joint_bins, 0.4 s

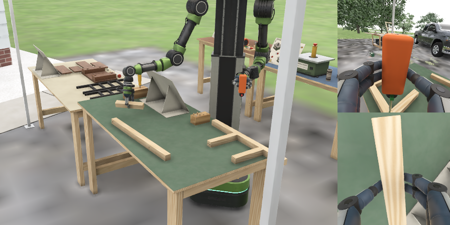R joints 53 20 66 18 -72 124, 386 -629 889, -31 -1 -95, -95 1 31, 31, tips 0 -25 145, 12 24 147, -12 24 147. L joints -10 -27 118 79 -28 13, 511 127 1121, 99 6 -9, 5 -100 -1, 35, tips 0 27 145, 12 -25 146, -12 -25 145. Torso joints 780. Base. Camera 2676 148 1815, -90 -20 -38, -21 98 0

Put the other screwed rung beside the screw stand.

89 124 139 124 125 140 33 128 128 128 128 128 128 128 128 128 128 128 128 128 128 128 41 128 128 128 128 128 128 128 128 128 128 128 128 128
